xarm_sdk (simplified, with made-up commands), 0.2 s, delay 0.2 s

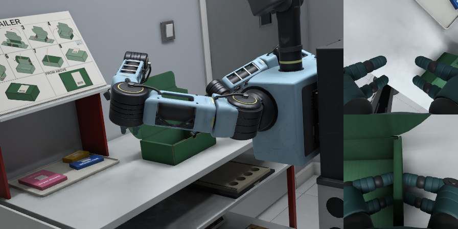R 552 -151 874, 59 1 -81, -2 -100 -3, 3, tips 19 -12 107, 19 8 104, -19 9 106, -19 -10 106. L 501 218 1001, 16 12 -98, 61 -79 0, 40, tips 19 28 113, 19 -28 113, -19 -28 112, -19 28 112. Base. Camera -549 1182 1412, 65 -72 -25, -76 -64 -11
right.set_servo_cartesian([551.8, -151.0, 873.9, -178.1, -35.8, -2.0])
right.set_gripper_position(23)
right.move_thumb(18.6, -11.6, 107.5)
right.move_index(18.6, 7.7, 104.4)
right.move_middle(-18.6, 8.8, 105.9)
right.move_ring(-18.6, -10.3, 106.2)
left.set_servo_cartesian([501.2, 217.6, 1001.0, 179.9, -11.7, 37.6])
left.set_gripper_position(306)
left.move_thumb(18.6, 28.2, 112.7)
left.move_index(18.6, -28.2, 112.5)
left.move_middle(-18.6, -27.9, 112.2)
left.move_ring(-18.6, 27.8, 112.2)
base.move(0.0, 0.0, 0.0)

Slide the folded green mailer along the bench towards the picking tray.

right.set_servo_cartesian([548.8, -152.6, 875.4, -178.2, -35.9, -2.0])
right.set_gripper_position(0)
right.move_thumb(18.6, -3.5, 102.9)
right.move_index(18.6, -5.2, 89.6)
right.move_middle(-18.6, -4.2, 94.9)
right.move_ring(-18.6, 3.7, 93.3)
left.set_servo_cartesian([497.9, 215.8, 1003.0, 179.9, -11.9, 37.6])
left.move_index(18.6, -27.8, 112.9)
left.move_middle(-18.6, -28.1, 112.7)
left.move_ring(-18.6, 28.7, 113.0)
base.move(3.9, 1.7, -0.1)
